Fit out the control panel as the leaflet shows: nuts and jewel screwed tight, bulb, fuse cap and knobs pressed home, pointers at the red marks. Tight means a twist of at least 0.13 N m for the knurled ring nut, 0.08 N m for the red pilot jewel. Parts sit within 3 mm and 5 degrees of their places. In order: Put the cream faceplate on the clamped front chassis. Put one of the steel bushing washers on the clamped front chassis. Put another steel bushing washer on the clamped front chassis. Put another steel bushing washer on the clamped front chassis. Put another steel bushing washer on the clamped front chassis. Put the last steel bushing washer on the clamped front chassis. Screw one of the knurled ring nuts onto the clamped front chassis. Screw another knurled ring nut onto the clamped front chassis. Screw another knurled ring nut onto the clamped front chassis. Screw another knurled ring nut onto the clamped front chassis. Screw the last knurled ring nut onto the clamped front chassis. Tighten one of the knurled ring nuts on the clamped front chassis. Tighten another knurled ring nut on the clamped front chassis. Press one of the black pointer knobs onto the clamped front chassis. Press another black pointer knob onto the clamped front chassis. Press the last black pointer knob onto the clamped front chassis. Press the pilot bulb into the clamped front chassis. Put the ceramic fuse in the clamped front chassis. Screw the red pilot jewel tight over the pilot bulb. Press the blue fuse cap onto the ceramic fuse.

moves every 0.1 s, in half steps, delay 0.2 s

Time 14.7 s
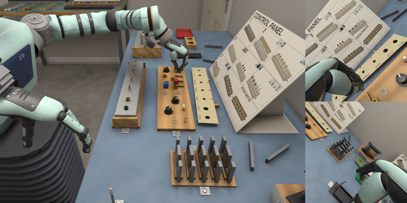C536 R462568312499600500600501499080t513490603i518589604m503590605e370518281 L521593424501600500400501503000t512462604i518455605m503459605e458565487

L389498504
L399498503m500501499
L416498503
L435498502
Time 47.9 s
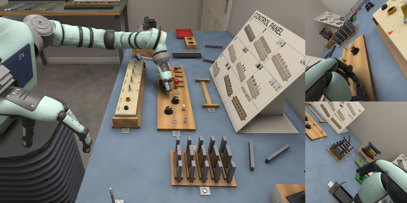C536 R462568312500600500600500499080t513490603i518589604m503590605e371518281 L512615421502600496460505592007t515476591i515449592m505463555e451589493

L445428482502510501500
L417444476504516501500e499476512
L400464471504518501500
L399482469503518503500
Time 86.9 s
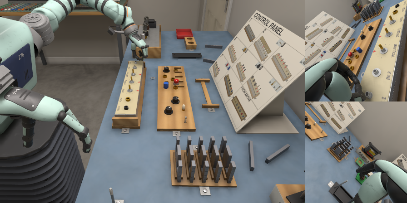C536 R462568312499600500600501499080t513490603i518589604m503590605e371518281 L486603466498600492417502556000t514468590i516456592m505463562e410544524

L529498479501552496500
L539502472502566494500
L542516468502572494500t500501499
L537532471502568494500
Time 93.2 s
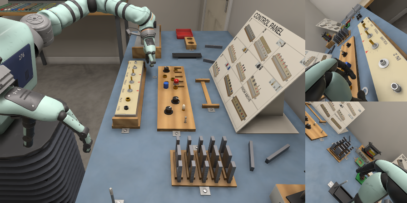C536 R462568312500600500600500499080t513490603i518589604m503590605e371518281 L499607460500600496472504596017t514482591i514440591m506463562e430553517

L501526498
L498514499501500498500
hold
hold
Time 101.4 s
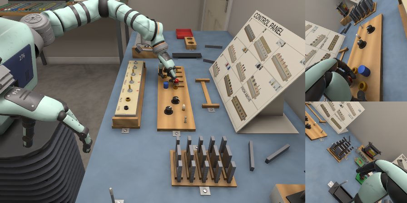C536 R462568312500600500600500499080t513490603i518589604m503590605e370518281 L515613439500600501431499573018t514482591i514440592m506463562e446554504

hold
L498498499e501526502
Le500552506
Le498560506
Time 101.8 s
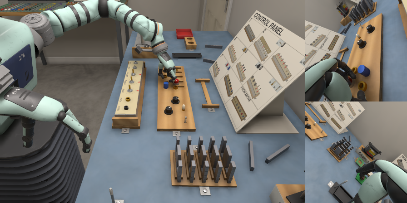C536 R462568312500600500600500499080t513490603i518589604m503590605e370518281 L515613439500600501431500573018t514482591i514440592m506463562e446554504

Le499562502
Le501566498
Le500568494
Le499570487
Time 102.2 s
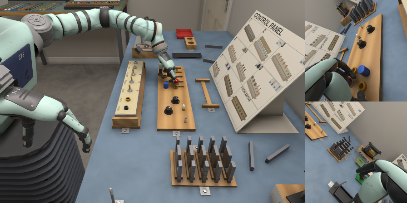C536 R462568312499600500600501499080t513490603i518589604m503590605e371518281 L515613439500600501431500573018t514482591i514440592m506463562e445566506

Le501572482
Le502566478
hold
hold
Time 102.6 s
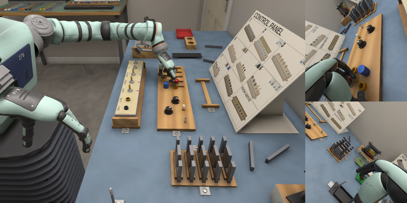C536 R462568312499600500600501499080t513490603i518589604m503590605e371518281 L515614439500600500431500573018t514482591i514440592m506463562e445582503

hold
L498508501t500497500i500502500
L498518501498500499500t500495500i500505500
L498516501
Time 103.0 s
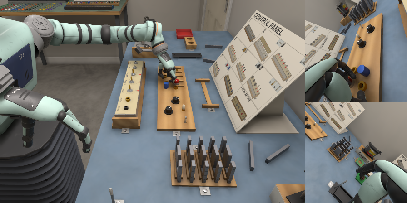C536 R462568312500600500600500499080t513490603i518589604m503590605e370518281 L515614439500600501431500573017t514482591i514440592m506463562e445586502

L498510501i501505500
L498504499t501498500i501505500e502512494
Li501505500
Lt500498500i500505501
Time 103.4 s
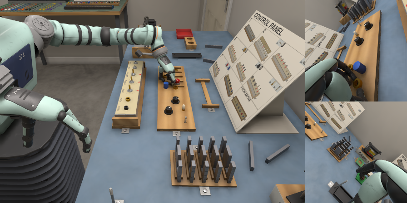C536 R462568312499600500600501499080t513490603i518589604m503590605e371518281 L515617440500600500431500573010t514477591i515445591m506463562e444588502

Lt500497500i500502501
Lt500499499i500501499
L498498501t500497498i500503498m500500498
L498484501t501496497i501504497m500500497
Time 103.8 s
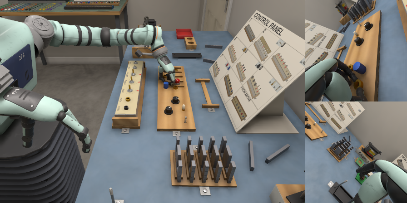C536 R462568312500600500600500499080t513490603i518589604m503590605e371518281 L515617439500600500431500573007t514476591i515449592m506463562e444589502

L495466503t501496498i501504498
L481450509t501495498i501505498m500500497
L462442518500498500500t500496499
L440446529500496500500m500500497
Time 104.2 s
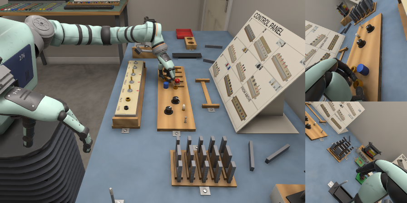C536 R462568312499600500600501499080t513490603i518589604m503590605e370518281 L514613440500600500431500573006t515475590i515449591m506463559e444587502

L422460540500496500500
L412478546499496502500
L410492547499496502500m500500498
L417498543
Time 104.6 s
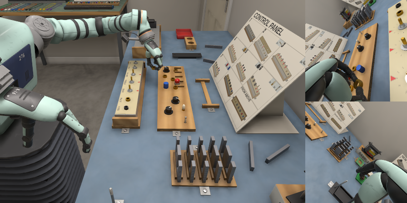C536 R462568312499600500600501499080t513490603i518589604m503590605e370518281 L500603447501600500429501571006t515475590i515450591m506463556e436579512

L429500536499498502500e432472535
L452504522m500499498
L474506511
L488504505501500502500
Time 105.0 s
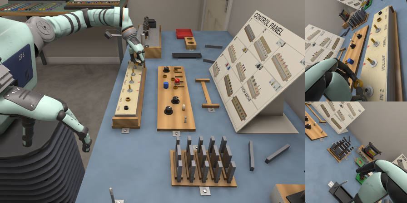C536 R461568312500600500600500499080t513490603i518589604m503590605e371518281 L484603455501600500428501569006t514475590i515450591m506463554e419572524

hold
hold
hold
L500500500
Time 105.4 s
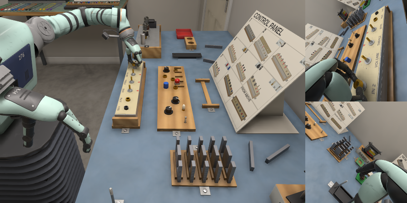C536 R462568312499600500600501499080t513490603i518589604m503590605e371518281 L482604456500600500428500569006t514475590i515450591m506462553e415571525

L502502501
L500504500
L498504499
L498504499
L498504499
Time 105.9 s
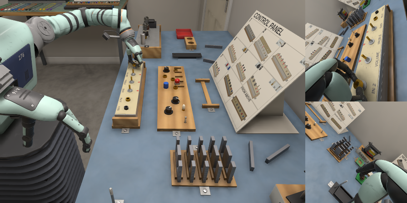C536 R462568312499600500600501499080t513490603i518589604m503590605e371518281 L482605456500600500428500569006t514475590i515450591m506462553e415571525

hold
hold
L496498501t500497499i500504499
L495498505t500499500i500501500
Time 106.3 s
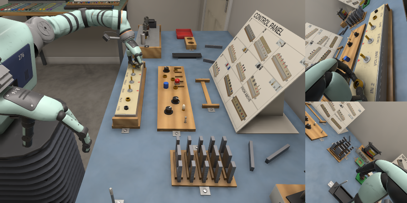C536 R461568312500600500600500499080t513490603i518589604m503590605e371518281 L482606456500600500428500569006t515475590i515450591m506462553e415572525

L504498514t500501500i501500500
L512498524t500502500i500499499
L503498526t500503500i500499499
L485498516t500504500i499495500m500501502
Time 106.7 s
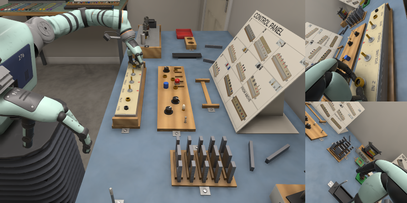C536 R462568311499600500600501499080t513490603i518589604m503590605e371518281 L483606458500600500428500569007t515475590i515449592m506462553e415572525

L462498489t500502500m500501505
L452496463
L477496448m500500505
L515496456
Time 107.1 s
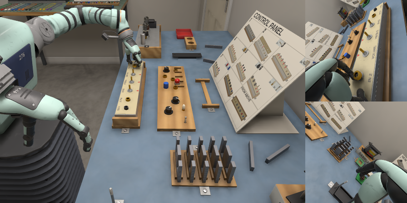C536 R462568312499600500600501499080t513490603i518589604m503590605e371518281 L480606460501600500427500568016t515479590i513437593m506463556e411569527

L545496496500500500500m500500503
L551498533m499500502
L518500547m499500502
L483502539t494496499
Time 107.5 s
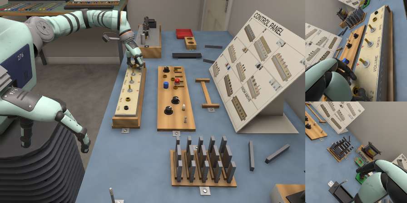C536 R461568311500600500600500499080t513490603i518589604m503590605e371518281 L483606454499600500427500569015t521481591i514444591m506463560e418573524

L451498503t497498499m500500501
L443494467t499499500
L476496454
L517496461i501508498
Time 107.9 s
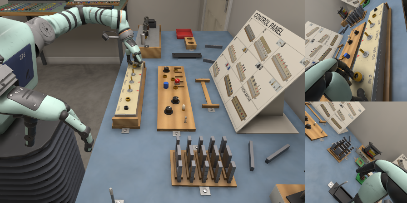C536 R462568312499600500600501499080t513490603i518589604m503590605e371518281 L480606459500600500427500568016t515478590i513437593m505463562e411568527

L547496497i500502500
L553498534
L518500547e481502507
L479502538t493495498
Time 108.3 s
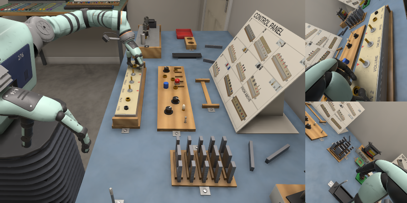C536 R461568311500600500600500499080t513490603i518589604m503590605e371518281 L483606454500600500427500569016t520482592i514444592m505463562e418572524

L449498502t498498499
L443494467
L478496454
L517496461i501508497
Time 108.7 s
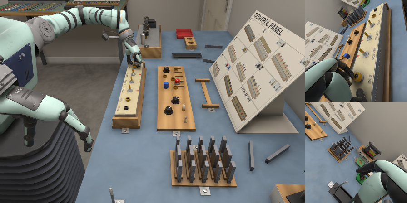C536 R462568312499600500600501499080t513490603i518589604m503590605e371518281 L480606459501600500427500568015t514478590i513436594m505463562e411569527

L547496497
L551498531i500500499
L518500547i500499500
L480502540t495495499
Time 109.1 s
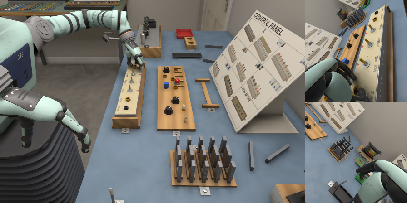C536 R461568311500600500600500499080t513490603i518589604m503590605e371518281 L483606454499600500427500569016t520482591i514444591m505463562e418573524

L451498505t498498500
L443496467
L476496452t500500499
L517494461t501500500i501509499
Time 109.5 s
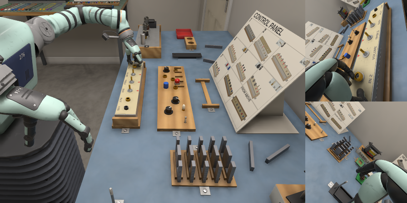C536 R462568312499600500600501499080t513490603i518589604m503590605e371518281 L480606459500600500427500568015t514478591i513436593m505463562e411568527

L547496497i500503500
L551500531i500501500
L518500547t497499500e481502509
L480502540t494495498
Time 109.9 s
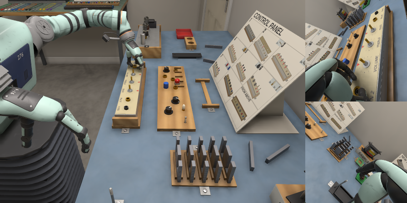C536 R461568311500600500600500499080t513490603i518589604m503590605e371518281 L483606454500600500427500569015t521482591i514444592m505463562e418572524

L451500505t497498499
L445496468
L474496451t499500500
L515494461i501508498
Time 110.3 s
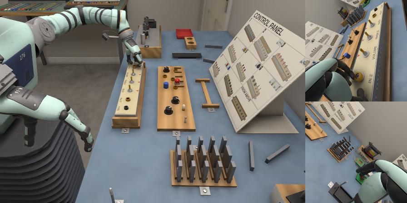C536 R462568312499600500600501499080t513490603i518589604m503590605e371518281 L480606459500600500427500568016t515478590i513437593m505463562e411569527

L547496497
L553500532i500501500
L518500547
L478502540t495495499i500499500
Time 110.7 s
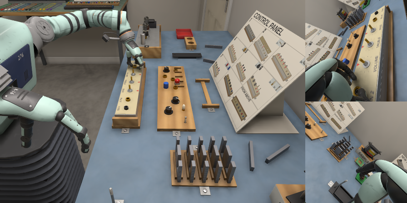C536 R461568311500600500600500499080t513490603i518589604m503590605e371518281 L483606454500600500427500569016t520482591i514444591m505463562e418572524

L449498502
L443496467
L476498454i501503499
L519496462i501508498
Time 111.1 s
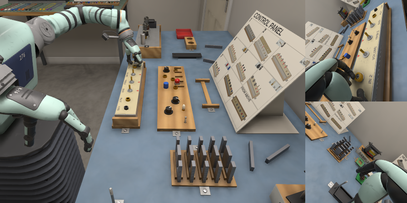C536 R462568312499600500600501499080t513490603i518589604m503590605e371518281 L479606459500600500427500568016t514478591i513436593m505463562e411568527

L549496497
L551498531i500501500
L518498547
L478502540e458484515
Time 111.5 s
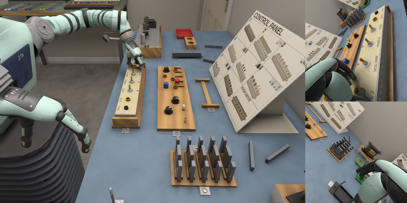C536 R461568311500600500600500499080t513490603i518589604m503590605e371518281 L484606454500600500427500569016t520482591i514443591m505463562e418572524

L449500502t498498499
L443496467
L474496451
L513496456i501509497
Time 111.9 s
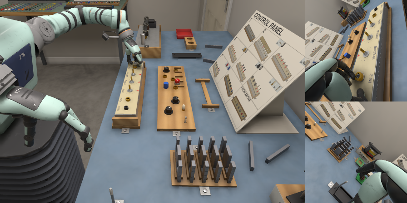C536 R462568312499600500600501499080t513490603i518589604m503590605e371518281 L480606460501600500427500568015t514478590i513438593m505463562e411569527

L543494494
L554498530i500501500
L525500544t498499500
L490502541
